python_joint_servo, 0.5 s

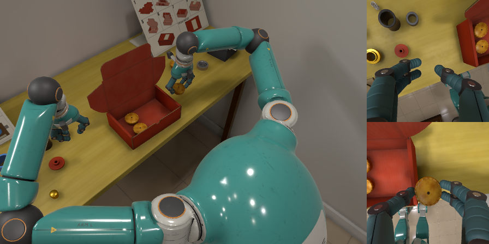R joints 119 69 -60 116 -82 103 -13, 471 -164 121, 18 -6 -98, -3 -100 5, 42, tips 0 -30 145, 12 29 147, -12 29 146. L joints 108 83 -44 105 -76 102 -58, 505 258 172, 17 -14 -97, -36 -93 7, 23, tips 0 21 145, 12 -19 146, -12 -19 146. Torso joints 365. Base. Camera -80 407 883, 42 -47 -78, -70 -71 5
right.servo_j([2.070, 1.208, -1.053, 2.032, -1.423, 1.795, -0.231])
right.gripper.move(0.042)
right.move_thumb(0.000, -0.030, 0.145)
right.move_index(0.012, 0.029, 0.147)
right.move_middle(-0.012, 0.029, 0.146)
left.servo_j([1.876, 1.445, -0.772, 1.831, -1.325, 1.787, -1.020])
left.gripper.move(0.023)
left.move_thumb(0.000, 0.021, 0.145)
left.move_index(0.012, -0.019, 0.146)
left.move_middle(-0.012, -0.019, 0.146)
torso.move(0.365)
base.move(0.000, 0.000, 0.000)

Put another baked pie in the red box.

right.servo_j([2.223, 0.902, -1.175, 1.879, -1.426, 1.772, -0.059])
right.gripper.move(0.026)
right.move_thumb(0.000, -0.025, 0.144)
right.move_index(0.012, 0.026, 0.146)
right.move_middle(-0.012, 0.026, 0.146)
left.servo_j([1.877, 1.445, -0.771, 1.832, -1.324, 1.787, -1.018])
left.gripper.move(0.024)
left.move_index(0.012, -0.020, 0.146)
left.move_middle(-0.012, -0.020, 0.146)
